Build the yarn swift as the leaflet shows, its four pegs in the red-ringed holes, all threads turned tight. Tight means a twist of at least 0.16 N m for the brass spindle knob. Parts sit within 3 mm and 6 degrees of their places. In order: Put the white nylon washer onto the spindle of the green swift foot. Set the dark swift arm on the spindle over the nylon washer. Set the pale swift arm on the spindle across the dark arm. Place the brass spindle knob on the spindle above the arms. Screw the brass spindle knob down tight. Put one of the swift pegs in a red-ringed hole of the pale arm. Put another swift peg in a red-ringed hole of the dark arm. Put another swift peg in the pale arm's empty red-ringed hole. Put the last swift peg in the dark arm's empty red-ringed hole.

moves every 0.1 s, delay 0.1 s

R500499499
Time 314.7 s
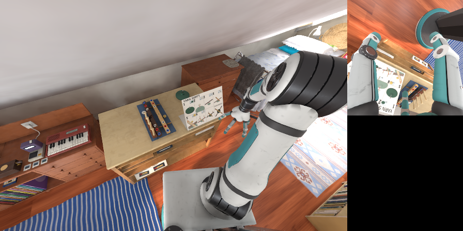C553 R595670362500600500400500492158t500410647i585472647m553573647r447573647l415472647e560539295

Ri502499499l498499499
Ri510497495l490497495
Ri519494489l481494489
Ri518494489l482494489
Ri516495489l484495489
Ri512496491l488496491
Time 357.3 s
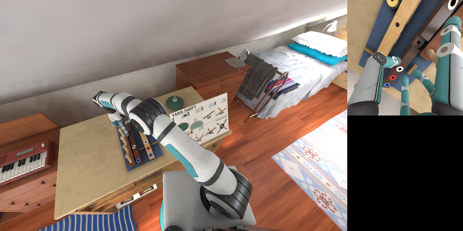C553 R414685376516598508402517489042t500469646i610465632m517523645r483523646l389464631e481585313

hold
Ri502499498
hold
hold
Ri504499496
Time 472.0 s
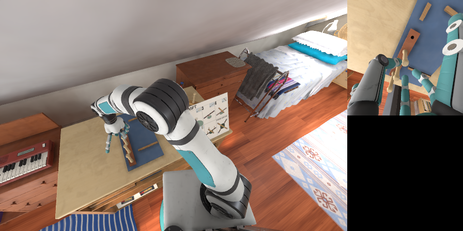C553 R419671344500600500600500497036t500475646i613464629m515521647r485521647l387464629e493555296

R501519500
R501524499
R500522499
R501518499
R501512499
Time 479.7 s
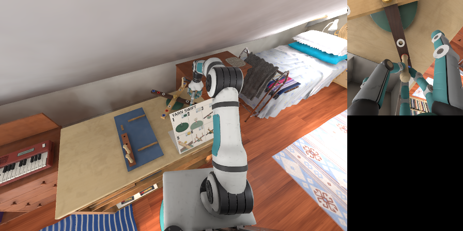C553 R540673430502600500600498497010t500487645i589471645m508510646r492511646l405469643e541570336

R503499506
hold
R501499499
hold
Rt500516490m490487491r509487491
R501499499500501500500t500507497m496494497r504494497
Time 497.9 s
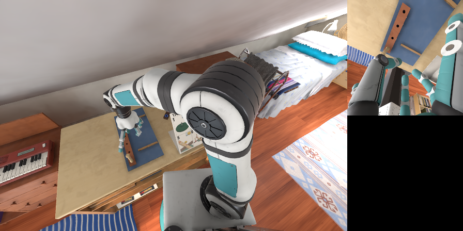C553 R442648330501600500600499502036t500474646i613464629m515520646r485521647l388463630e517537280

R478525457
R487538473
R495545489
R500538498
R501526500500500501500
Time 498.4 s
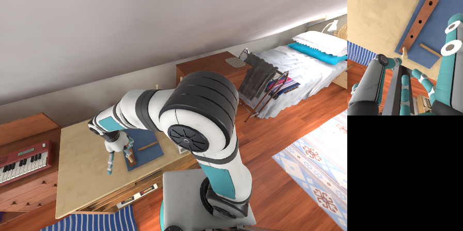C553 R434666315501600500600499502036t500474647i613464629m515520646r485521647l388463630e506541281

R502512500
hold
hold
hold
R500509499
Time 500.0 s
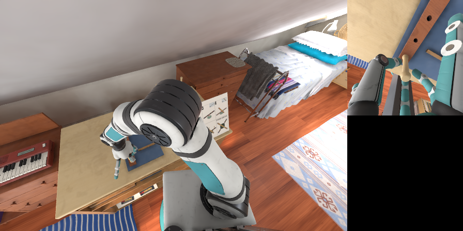C553 R433684315500600500600500502035t500475647i613464629m515520646r485521647l388463630e498547285

Rt500510500m494493500r506491500
Rt500511500m494491500r507490500
Rt500505500m497495499r504495499
Rt500505500m497495500r504495499
Rt500504498m497497498r503496498
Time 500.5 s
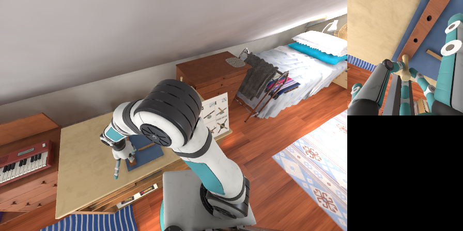C553 R433684315500600500600500502014t500485647i613464629m509513647r492512647l388463630e498547285

Rt500512493i496501504m493491494r507491494l503501503
Rt500519487i494502505m489486489r511485489l506502505
Rt500520486i494502505m489485488r511484487
R501493500i494502505l506502505
R502483501i494502505l506502505
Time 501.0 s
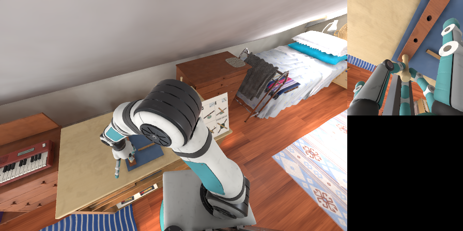C553 R434683315500600500600500502010t500488646i606466635m508511646r492510646l394465635e498547284

R507471509i494502505l506502505
R515463522i494502504r511485489l506502504
R523466536
R529478546i497501502l503501502
R532488552t500518488i495501503l505502503
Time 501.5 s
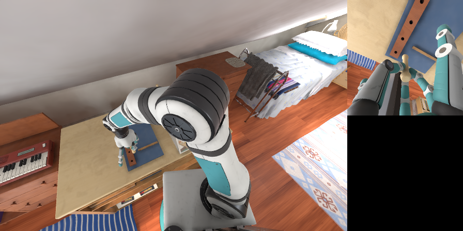C553 R442668329499600500600501502010t500488646i599468640m508511646r492510646l401468640e509541286

R533494555
R533496555
R534496554i498501501l503501501
R534495554
R534496554i499501501l503501501
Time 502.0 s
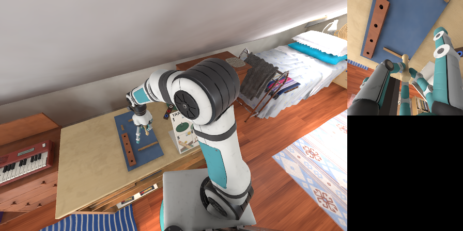C553 R462665362499600499600501502010t500488646i594470643m508511646r492510646l407470643e515543296

R534496554i498501501l504501502
R534496554
R534495554i500500499
R533495554i499500500
R532496551
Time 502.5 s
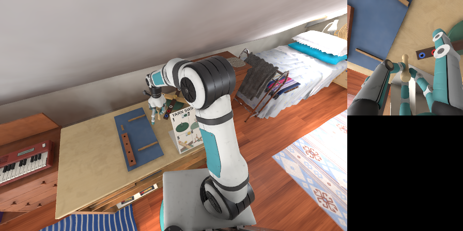C553 R478663389500600499600500502010t500488646i592470644m508511646r492510646l411471645e519549310

R530496547i497501501
R525496538
R518497527
R510498515
R505499505
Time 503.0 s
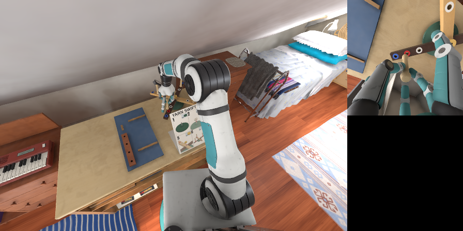C553 R489662407500600500600500502010t500488646i589471645m508511646r492510646l411471645e522556320

hold
hold
hold
R501504499500501499500
R501508499499501498500
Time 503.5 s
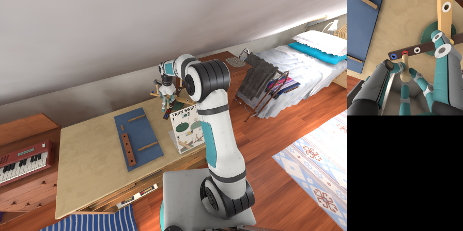C553 R489664407501600500600499501010t500488646i589471645m508511646r492510646l411471645e521557321

R501511498499500499500
R501510499
R501508499
R501505499
R501504499
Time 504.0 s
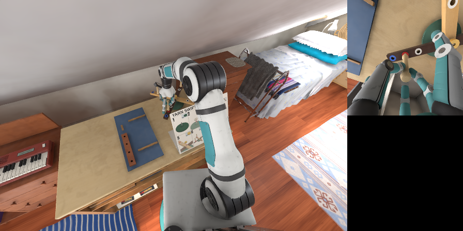C553 R489668407501600499600499501010t500488646i589471645m508511646r492510646l411471645e520559323

R501504499
R501504499
R501504499
R501505499
R502504499
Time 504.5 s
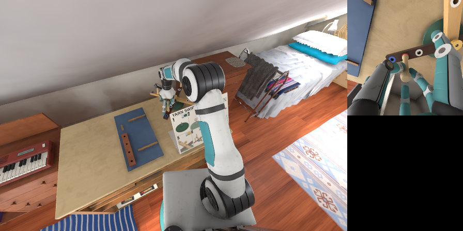C553 R489671407501600499600499501010t500488646i589471645m508511646r492510646l411471645e520560324

R501503499
R501502499
hold
hold
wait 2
R501499499500501500500t500514492m492488492r508488492
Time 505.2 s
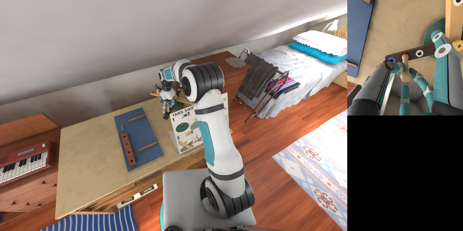C553 R489673407501600499600499501010t500488646i589471645m508511646r492510646l411471645e520560324

R501499499500502500500t500505497m497496497r503496497
Rt500499500m500501500r500501500
hold
Rm500501500r500501500
Rt500500499m500500499r500500499
Rt500497499i502499499m502502499r498502499l498499499
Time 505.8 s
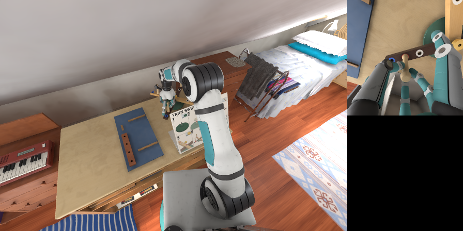C553 R489673407502600499600498500015t500486646i589471645m509513647r491512647l411471645e520560324

Rt500492500i509497495m504506500r495506500l491497495
R503497495t500488500i513496493m507509500r493510500l485495491
R507493487t500491501i513496492m505506501r495507501l485495491
R510482481i512496492r497504500l486496490
R511465480500500501500i510497492l490497492
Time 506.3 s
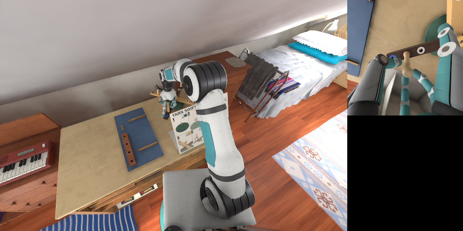C553 R492668401501600499600499500036t500474646i605466635m515521647r485521647l392465634e522556320

R506455489i508497494l495499496
R498455506501500501500i506498495
R492463518l496499496
R491474518
R494485511i501500498l498499498
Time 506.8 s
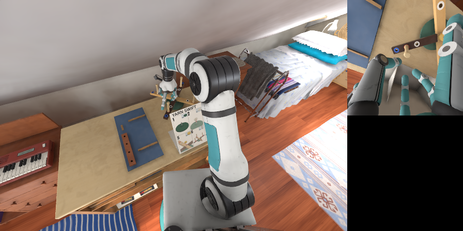C553 R490649406500600500600500500036t500474646i611464631m515521647r485521646l388464630e523552316

R499492504
R501497500i503499497
hold
hold
hold
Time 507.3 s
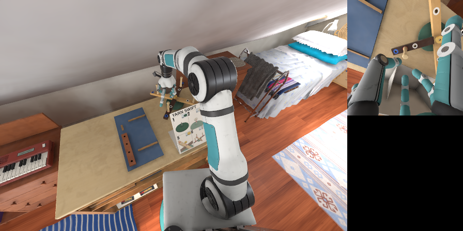C553 R489648407500600500600500500036t500474646i611464631m515521647r485521646l387463629e523552316

hold
hold
hold
hold
hold
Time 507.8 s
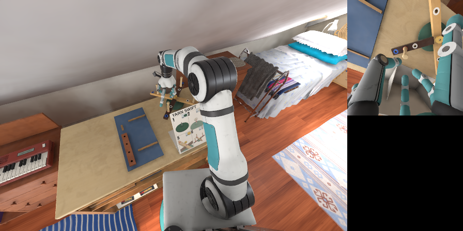C553 R489648407500600500600500500036t500474646i612464630m515521647r485521646l387463629e523552316

hold
hold
hold
hold
hold
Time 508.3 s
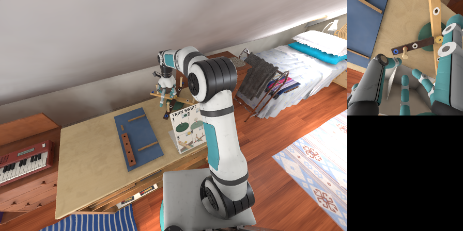C553 R489648407500600500600500500036t500474646i612464630m515521647r485521646l387463629e523552316

done
